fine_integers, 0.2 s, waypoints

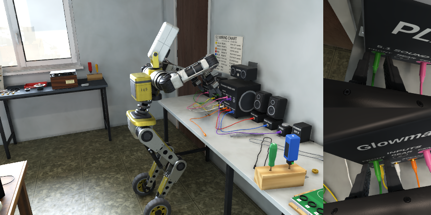R 543 -23 145, 57 0 -82, -1 -100 0, 26. L 645 432 55, 57 -1 -82, -1 -100 0, 26. Base. Camera -500 -1648 698, 31 89 -33, 94 -34 -4
54343,-2342,14548,29976,-215,9396,2569,64505,43193,5468,29942,-221,9383,2571,0,0,0

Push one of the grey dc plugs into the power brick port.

54121,-2296,14745,29964,-195,9439,2569,64283,43240,5665,29926,-228,9424,2571,-11,1,-1
